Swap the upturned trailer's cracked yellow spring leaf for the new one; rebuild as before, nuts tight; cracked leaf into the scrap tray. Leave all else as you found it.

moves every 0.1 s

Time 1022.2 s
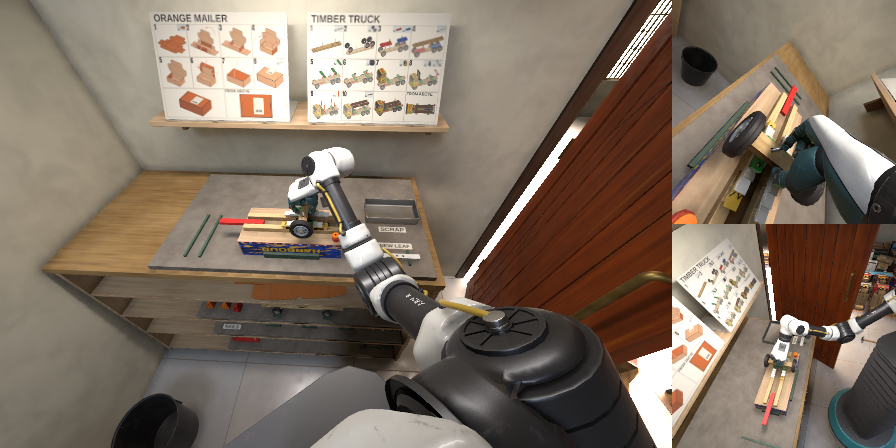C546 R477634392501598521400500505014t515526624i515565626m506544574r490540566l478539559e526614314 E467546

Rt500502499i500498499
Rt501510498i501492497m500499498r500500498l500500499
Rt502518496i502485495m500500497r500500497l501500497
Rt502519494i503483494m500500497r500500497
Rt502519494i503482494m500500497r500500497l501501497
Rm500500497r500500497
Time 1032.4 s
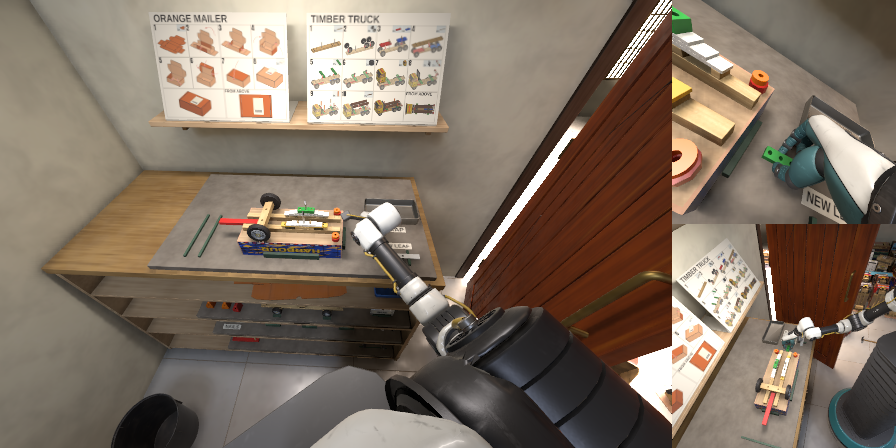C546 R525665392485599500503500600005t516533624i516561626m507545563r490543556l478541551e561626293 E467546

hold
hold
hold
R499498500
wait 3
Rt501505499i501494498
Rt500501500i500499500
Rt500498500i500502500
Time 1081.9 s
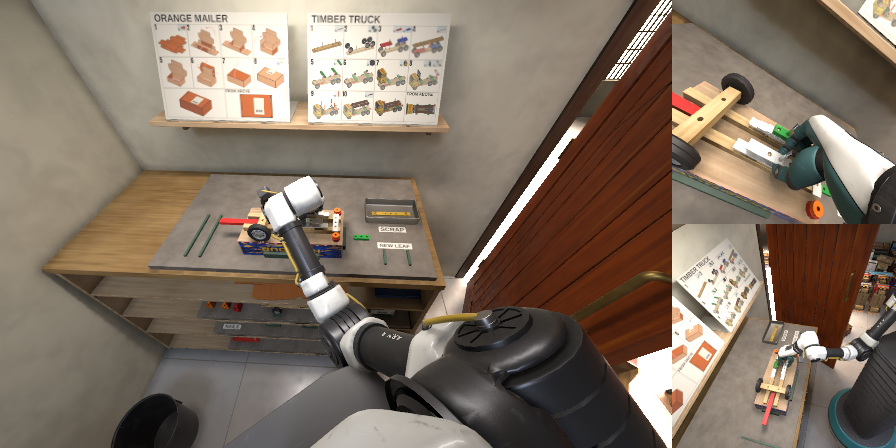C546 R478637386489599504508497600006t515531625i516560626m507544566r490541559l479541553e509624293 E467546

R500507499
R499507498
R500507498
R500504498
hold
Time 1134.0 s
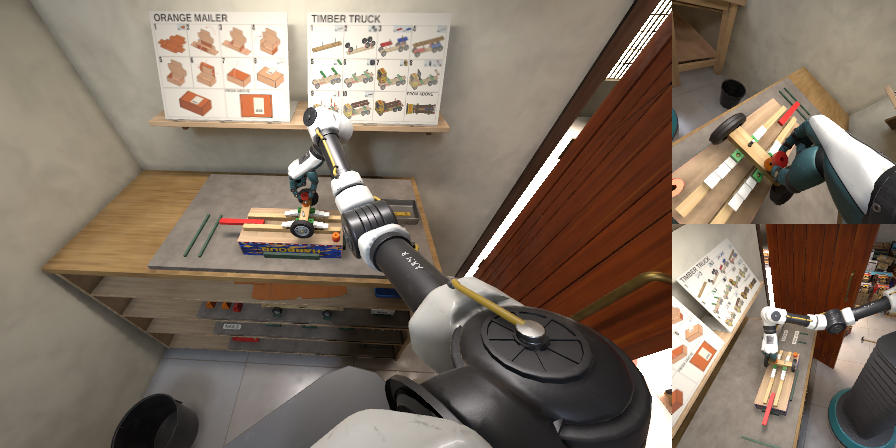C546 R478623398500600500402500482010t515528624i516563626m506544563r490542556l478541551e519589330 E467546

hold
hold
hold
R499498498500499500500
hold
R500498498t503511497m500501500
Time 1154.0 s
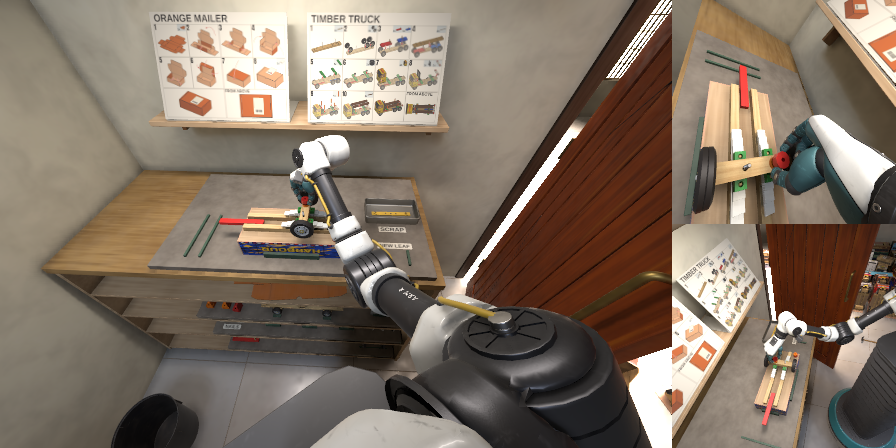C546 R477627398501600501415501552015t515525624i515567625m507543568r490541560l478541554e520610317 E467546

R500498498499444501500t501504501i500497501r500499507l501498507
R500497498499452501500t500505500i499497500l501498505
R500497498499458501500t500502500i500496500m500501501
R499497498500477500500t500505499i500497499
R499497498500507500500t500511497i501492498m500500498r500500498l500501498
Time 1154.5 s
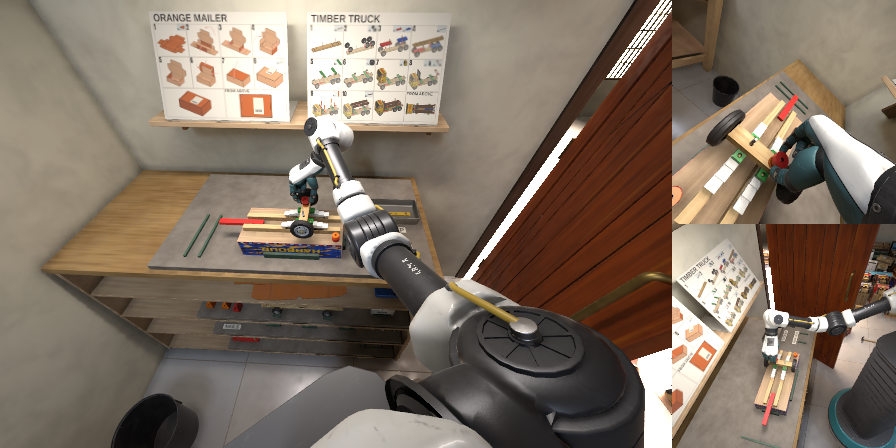C546 R477627398500600500400500491012t516527625i515564625m506544574r490540566l479539560e520594328 E467546

R500498498500531500500t500517495i502487496m500500497r500500497l501500497
R500498498500545500500t500518495m500500497r500500497l501501497
R500498498500554500500t502518495i502486496m500500497r500500497l501501497
R499498499501559500500t503517495m500500497r500500497
R500498499501560500500m500500497r500500497l500500498
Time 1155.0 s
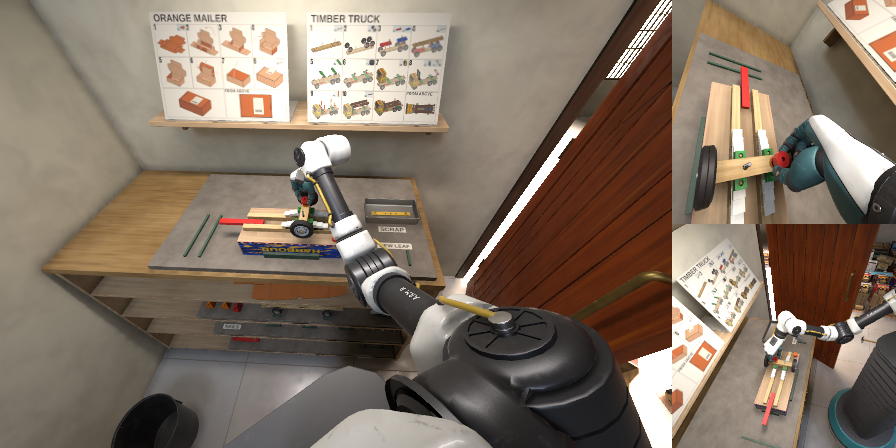C546 R477627398500600500427500568009t513530624i516563625m506544569r490540561l479540555e521610317 E467546

R500498499500561500500t504516495i502486495m500500497r500500497l500500498
R500498499500561499500
R500498499500561499500t505516495m500500497r500501497l500501498
R501498498500562499500
R501498498500562499500m500500497l500501498
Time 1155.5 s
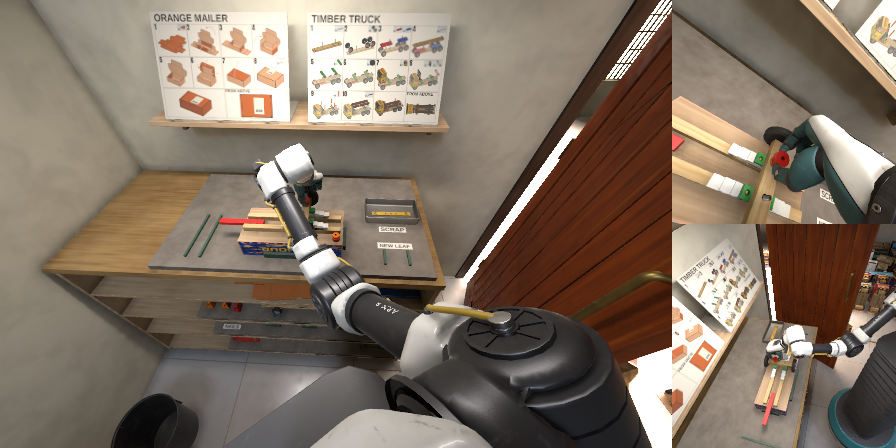C546 R478627399498600500521501598009t515530624i515564625m506544565r490541557l478541552e504612307 E467546

R500498498500562498500t503515496i502486496r500501499
R500497498500557498500t501507498i501493498m500501500
R500497497500550499500t499500500i500501500m500500502r500500501l500500501
R500497497500544499500t500497500i500502500
R500497498500519499500t500496500i500503500
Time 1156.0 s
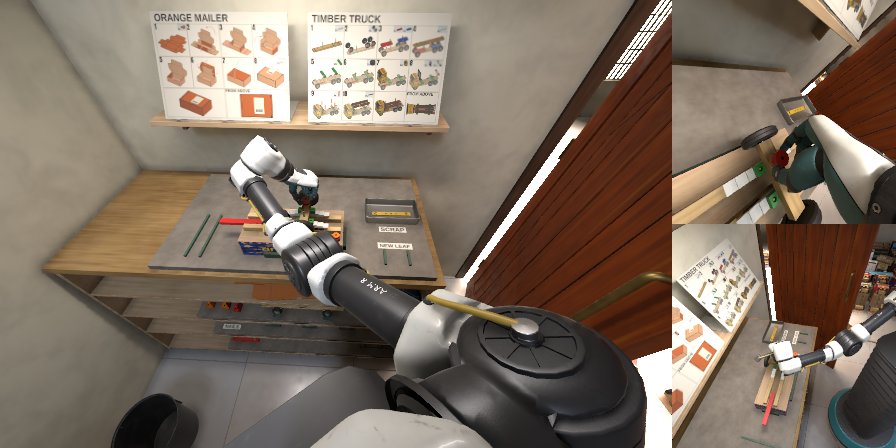C546 R478627398500600500588500548012t515528624i515566625m506544565r490541558l478542552e492594314 E467546

R500497498500488500500
R501499498500466500500t500497500l500499501
R501499498500453500500m500500504r500500503l501498503
R500498499500445500500m500500506r500500504l500499502
R499498499500440500500i499501500m500500506r500499503l501498503
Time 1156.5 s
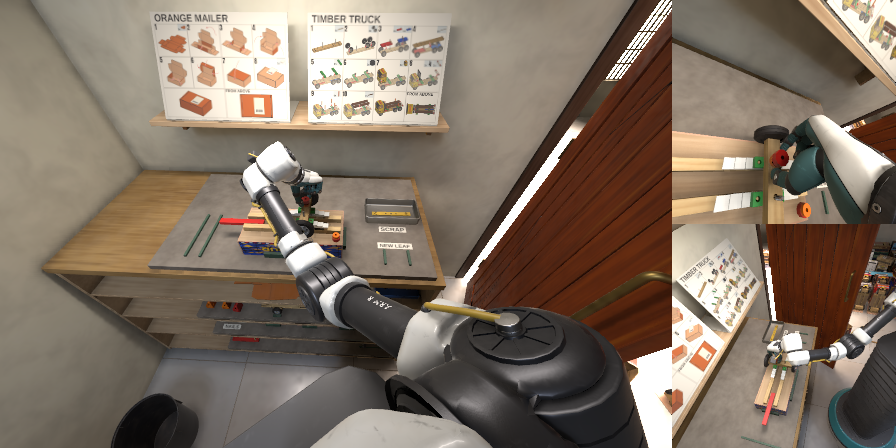C546 R478627399500600499538501592016t515525624i516568625m506543570r490541561l478540555e498607308 E467546

R499498499501439500500m500500502r500500502l501498503
R499499499501439500500m500500502r500500502
R499498499500439500500m500500502l500500502
R499498499500439500500r499500502
R499498498500439500500m500500502r499500502
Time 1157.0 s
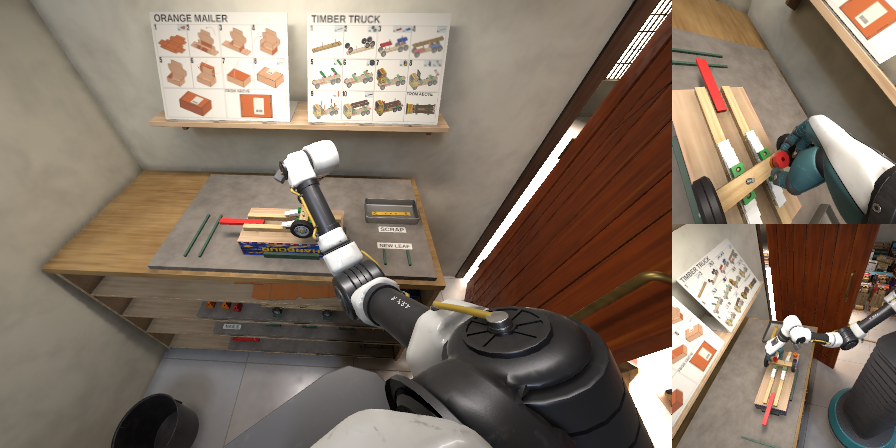C546 R477627399501600500440500580017t515524624i515569625m507543573r490541564l479538558e515613312 E467546

R500498498500439501500r500500502l500501501
R500497498499440501500t500503500i500497500l500501501
R500497498499446501500t500505500i500495500
R499497498499454501500
R500498497500459500500t501500500
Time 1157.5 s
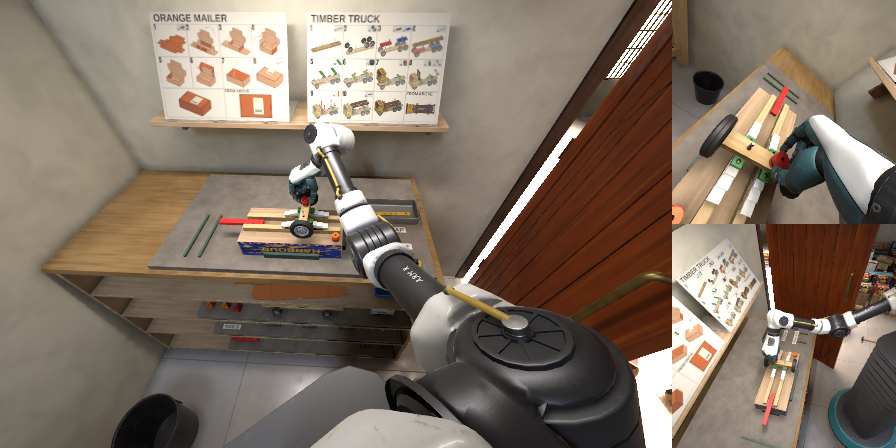C546 R477627398500600500400500501012t515527625i515565625m507543574r490541566l478539559e521599326 E467546

R499497498500471500500t501504499i501497499m500500499
Rt500510497i501491497m500500497r500500498l501500498
Rt500514496i502489496r500500497
R500498497500500500500t499515496i502489497m500500497l501500497
Rt499515496i502489497m500500497r500500497
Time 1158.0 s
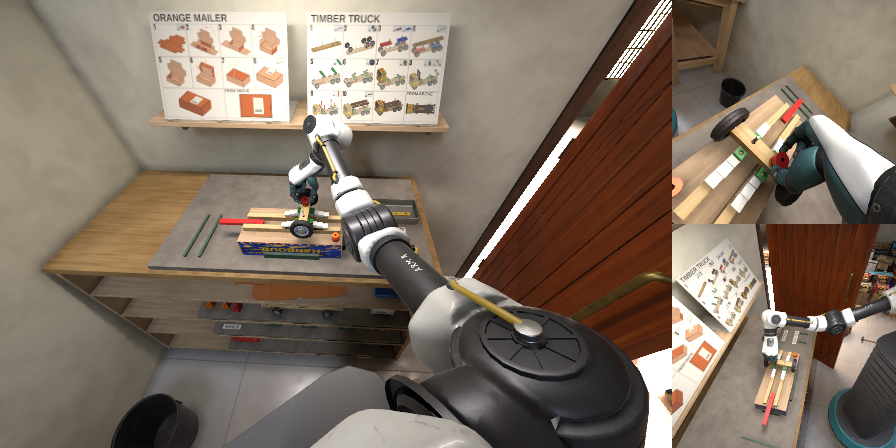C546 R477627398500600500402500482010t516528624i516563625m507543571r490541563l479539556e518591330 E467546

Rm500500497r500500497l500500498
R499497498500505500500m500500497r500500497l500500498
R499498499500519500500m500500497r500500497l500501498
R500498499500532500500
R500498498501543500500t501515496m500500497r500501497l500501498
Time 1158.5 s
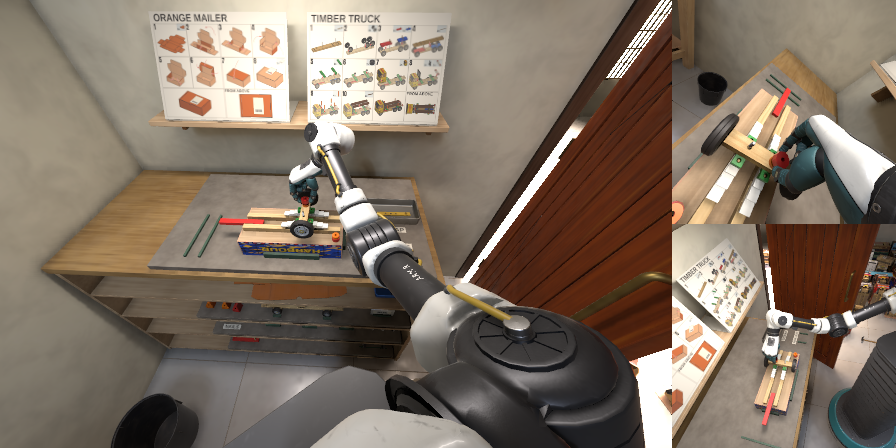C546 R477627398500600500401500511009t514529624i516563625m507543566r490541559l479540553e521598326 E467546

R500498499501551500500t503513496i501491497m500500497l500501498
R499498499500558500500t504510498i501492498
R500498499500560500500t504512497i501491497m500501498r499501499l500501499
R500498499500561500500t503513496i501489496
R500498499500561500500t503514496i501488496m500501499r499501499
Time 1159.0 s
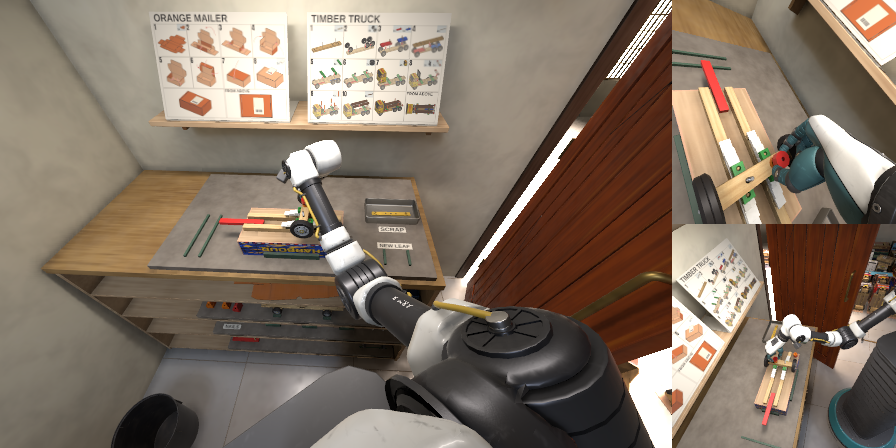C546 R478627398499600500454500589010t514529624i516564624m507544563r490542556l478542551e516613312 E467546

R500498498500561499500r500501499
R500498498500562499500
R501498498500561499500
R501498498500561499500
R501498497500558498500t502508498i501492498
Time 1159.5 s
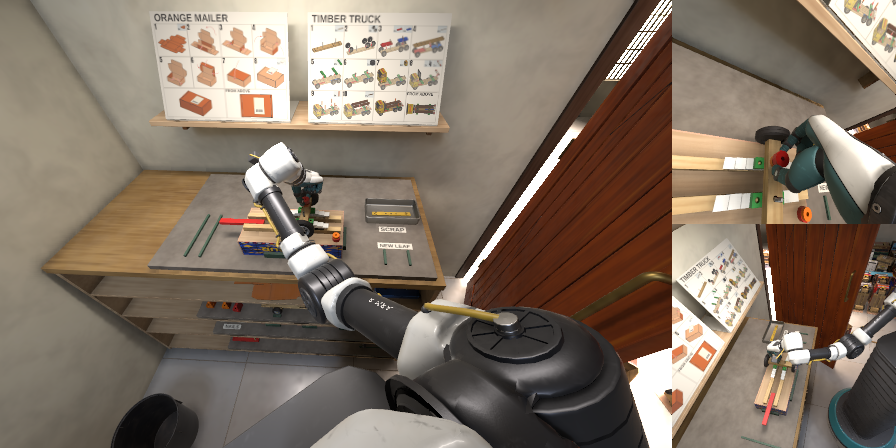C546 R478627399499600500544500590010t515530624i515564625m507545562r490543556l478542551e499608308 E467546

R500497497500553498500t500501500i500499500
R500497497499546499500t499498500i500502500
R500497498500529500500t499497500i500503500
R500498498500498500500t500498500
R500499498500472500500
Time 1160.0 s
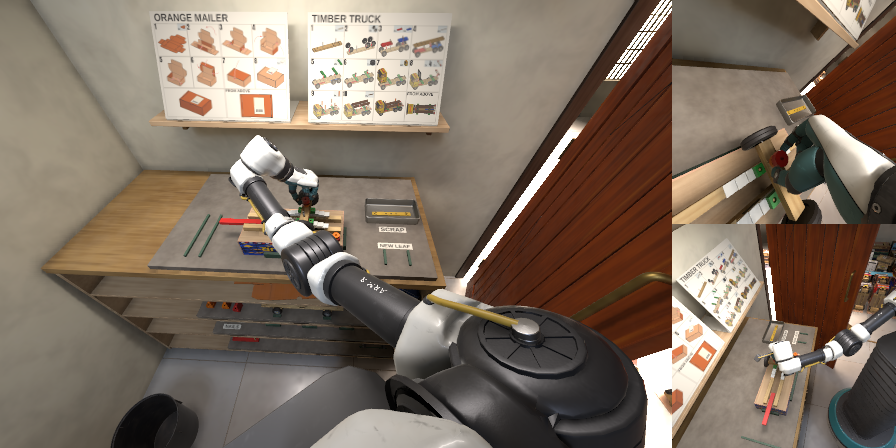C546 R478627398500600500583500556014t515527624i515567625m507545562r490543556l478542551e493594314 E467546

R500499498500456500500t500498500m500499505r500498504l501498502
R500498499500447500500i500501500m500499506r500499504l501497503
R500498499500441500500m499500507r500498507l500498505
R499498499500439500500m499500506r500499505
R499498499501439500500r500499504l500500503
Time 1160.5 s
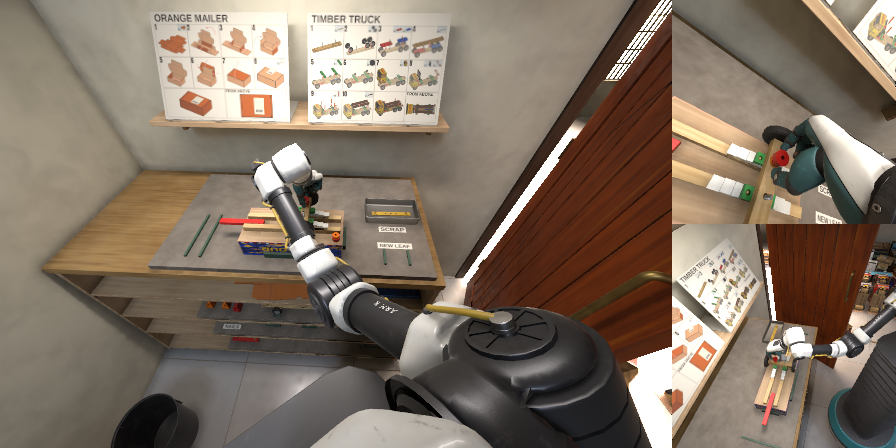C546 R478627399500600499504501600016t514525624i515569625m506543571r490540563l478539556e503611307 E467546

R499498499501438500500r500500502l501500503
R499498499500439500500m500500502r500500502l501500502
R499498498500439500500i500500501l500500502
R499497498500439501500r500500501l500500501
R500498498499439501500
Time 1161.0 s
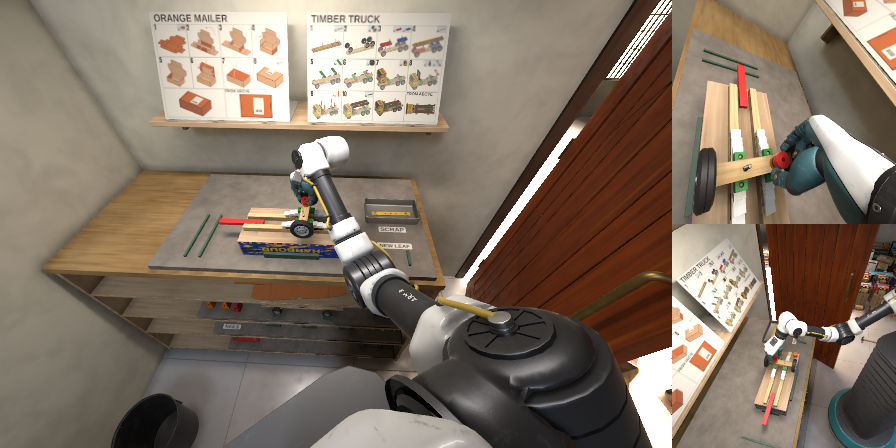C546 R477627398501600501416500554016t514525624i515569626m506543573r490540566l478539559e520611316 E467546

R500497498499443501500t501504501i500494500
R500497498499451501500t501504500i500493499
R499497498499458501500t501505500
R499498498500474500500t500503499i500497499
R499497498500503500500t500508498i501492498m500500499r500500498l500500499
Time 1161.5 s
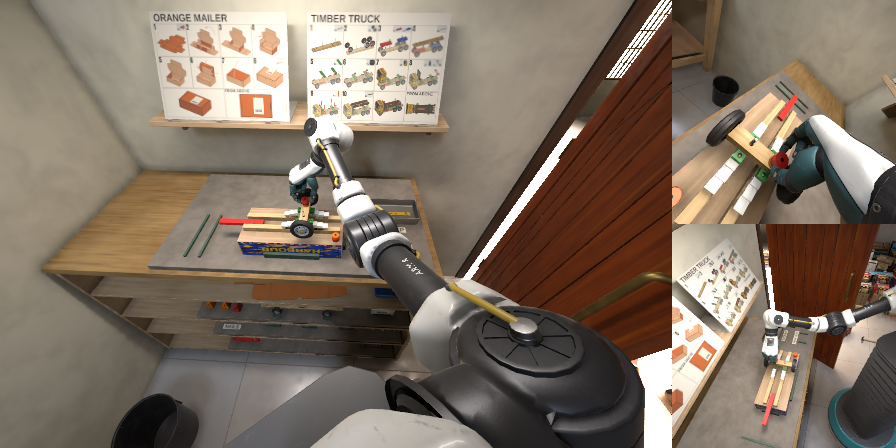C546 R477627398500600500400500490011t516527625i515564625m506543574r490540566l479539559e520594328 E467546

R500498498500529500500t499514496i502487496m500500497r500500497l501500497
R501498498500544500500t500517495i502486496m500500497r500500497
R500498498500553500500m500500497r500500497l501501497
R500498499501558500500m500500497r500500497
R500498499501560500500t503515496i502485495m500500497r500500497l500501498
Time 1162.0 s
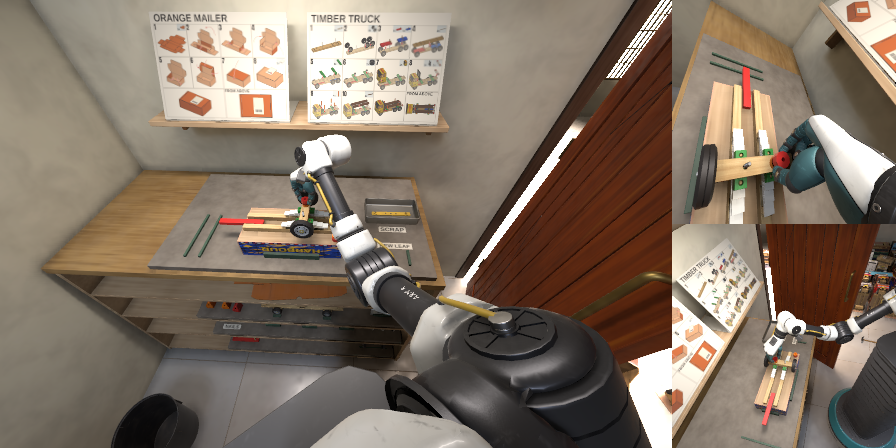C546 R477627398500600500425500566009t514529624i516563625m506543569r490540561l479540555e521610317 E467546

R500498499500561500500t504515496m500500497r500500497l500500498
R500498499500562499500
R501498498500562499500m500500497r500501497l500501498
R501498498500561499500
R501498497500561499500
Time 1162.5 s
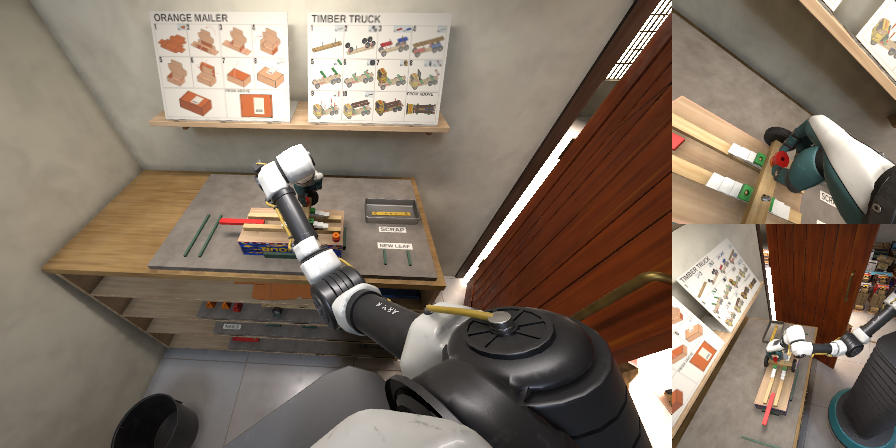C546 R478627399499600500519500598009t515529624i515563625m506543565r490541557l478541552e505612307 E467546

R500498497499562499500m500501498r499501499l500501499
R500498497499558498500t501507498i501492498m500501499r500501500
R500498497499550498500t499500500i500499500m500500501r500500501l500500501
R500498497499545499500t500498500i500502500r500499501l500499501
R500498497500523499500t500496500i500504500r500499500
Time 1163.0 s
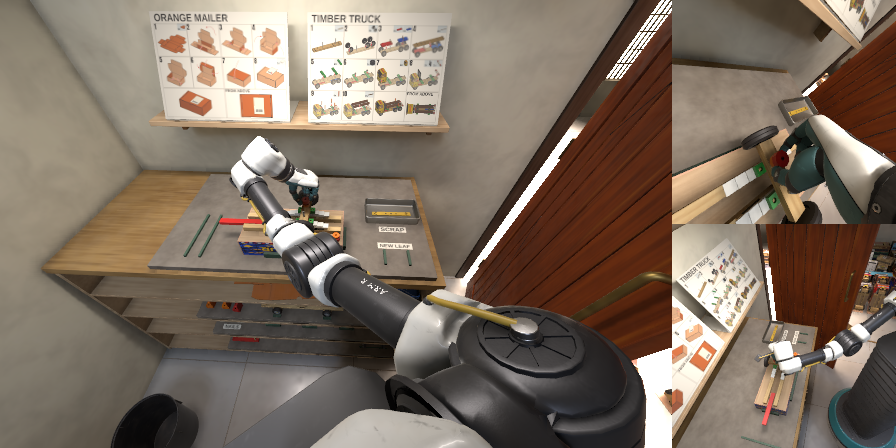C546 R478627398500600500587500549012t515527624i515566626m506544565r490541558l478541552e493595314 E467546

R500497497500492500500
R500498497500468500500t500498500
R500498498500454500500i500502500m500500502r500500503l500500502
R500498499500445500500m500501504r500500504
R500499500500440500500m500500504r500499503
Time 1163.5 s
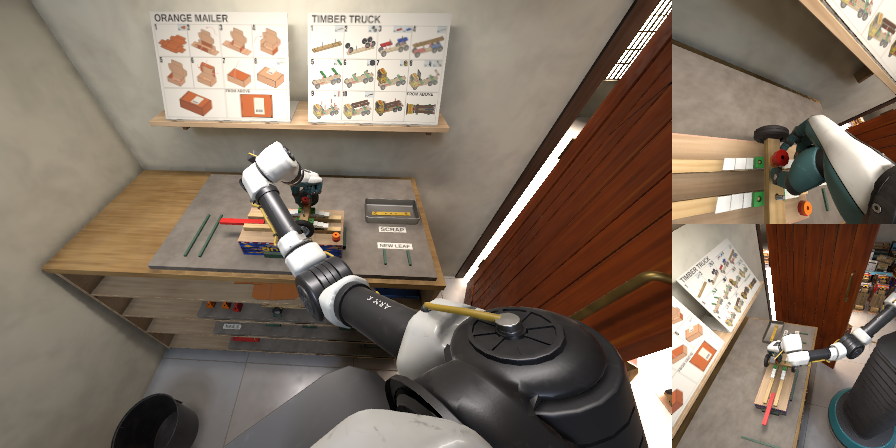C546 R478627398499600499541501591017t515525624i515569626m506544568r490540560l478541554e498606309 E467546

R500498500501439500500m500501503r500500502l500500502
R499498499501439500500m500500502r500500502
R499498498501439500500m500500502r500500502l501498503
R499498498500439500500m500500502r500500502l501498503
R499498498500439500500m500500502r500500502l501499503
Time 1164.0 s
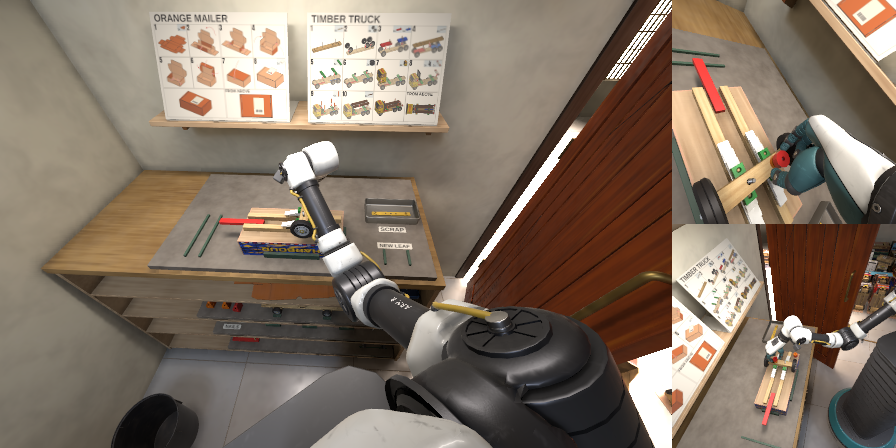C546 R478628398501600500442500581017t515525624i515569626m506544571r490540564l479539558e515614311 E467546

R499497498500439500500m500500502r500500502
R499498498499439501500t500502500i500497500m500499503r500500502
R500497498499445501500t500504500i500495500
R500497498499452501500t500504500i500495500
R500497498500459500500t499500500i500499500
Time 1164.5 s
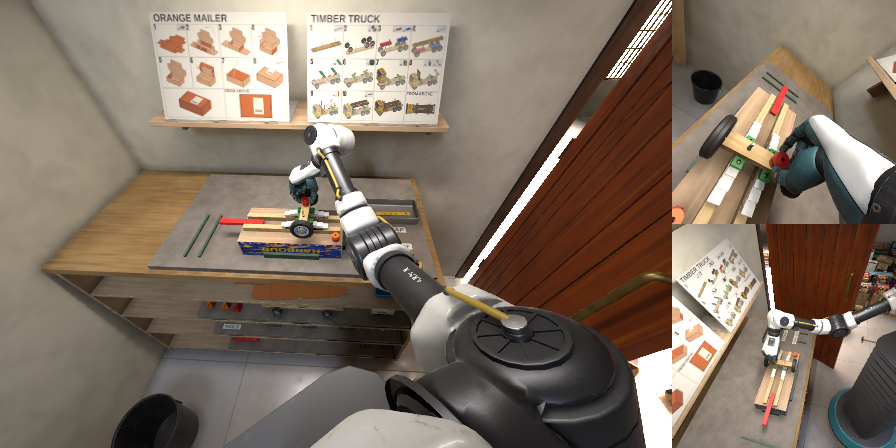C546 R477628398500600500400500502012t515527624i515565626m507543574r490540566l479539559e522600325 E467546

R499497498500470500500t500504499i500495499m500501499r500500499
R499498498500485500500t501510498i502490497m500500497r500500497l500500498
Rt501513497i502488496m500500497l501500497
R500498497500499500500m500500497r500500497
Rt500515496i501489497m500500497r500500497l501501497
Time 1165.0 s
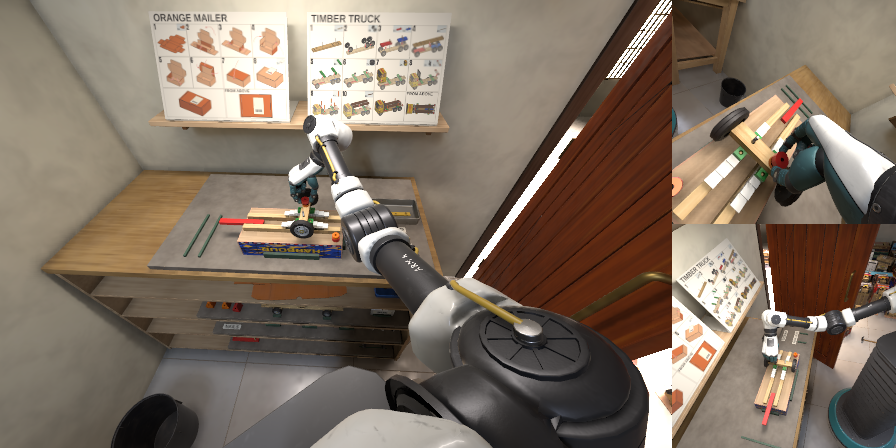C546 R477627398500600500402500482010t515527624i516563625m507544571r491540562l479539556e519591329 E467546

R500498498500504500500t500508498i500495499m500500497r500500497
R500498498500518500500m500500497r500500497l500500498
R499498498500532500500m500500497l500500498
R499498498500542500500m500500497r499501498
R499498499500550500500t503509498i501492498m500500497l500501498
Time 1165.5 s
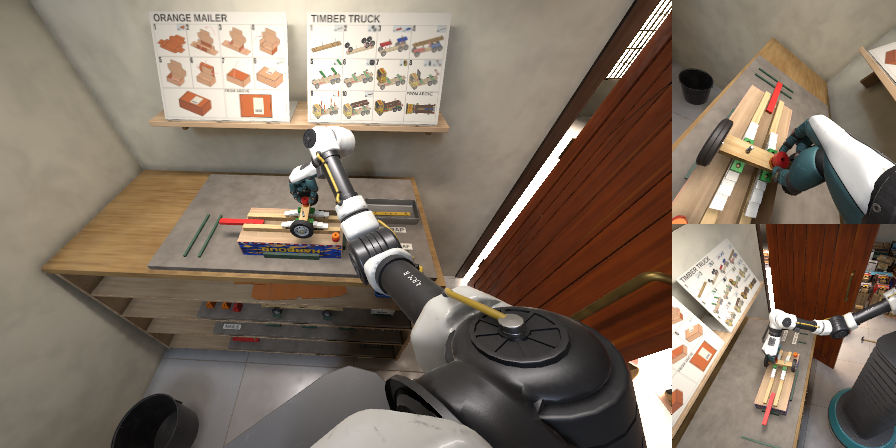C546 R477627398501600500403501526010t513528624i515563625m507544566r490540558l479540553e522602324 E467546

R500498499500557500500t503511497i501491497r500501498
R500498499501561500500t504512497i502489497m500501498
R500498499501561500500t504513497i502488496r500501499l500501499
R500498499500561500500t504515496i502486495
R500498498500561499500i502485495r499501499
